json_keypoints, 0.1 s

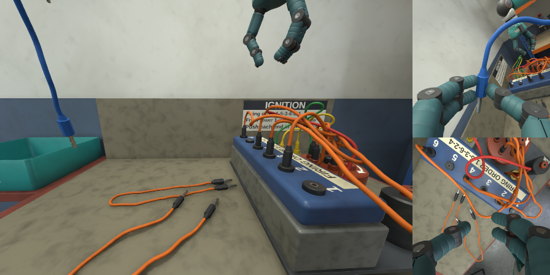R 492 -156 1165, 0 0 -100, -81 -59 0, 27, tips 0 -23 145, 12 22 147, -12 22 147. L 526 279 1300, 41 -91 -2, -72 -30 -63, 9, tips 0 14 145, 12 -12 146, -12 -13 147. Base. Head -4 13. Camera 201 -7 1071, 97 -7 -23, -7 -100 0
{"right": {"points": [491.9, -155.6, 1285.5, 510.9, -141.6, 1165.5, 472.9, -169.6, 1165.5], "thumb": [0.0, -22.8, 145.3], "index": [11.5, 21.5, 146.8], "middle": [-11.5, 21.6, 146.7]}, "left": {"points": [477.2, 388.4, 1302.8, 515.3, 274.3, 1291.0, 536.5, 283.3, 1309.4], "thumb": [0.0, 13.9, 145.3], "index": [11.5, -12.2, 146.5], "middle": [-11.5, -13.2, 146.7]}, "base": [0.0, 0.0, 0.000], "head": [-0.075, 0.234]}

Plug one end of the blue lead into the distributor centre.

{"right": {"points": [491.9, -155.6, 1285.5, 510.9, -141.6, 1165.5, 472.8, -169.6, 1165.5], "index": [11.5, 21.6, 146.8], "middle": [-11.5, 21.7, 146.7]}, "left": {"points": [477.3, 388.4, 1302.9, 518.7, 275.7, 1294.1, 533.1, 281.8, 1306.6], "thumb": [0.0, -0.1, 139.5], "index": [11.5, -1.6, 142.5], "middle": [-11.5, -1.8, 142.4]}}
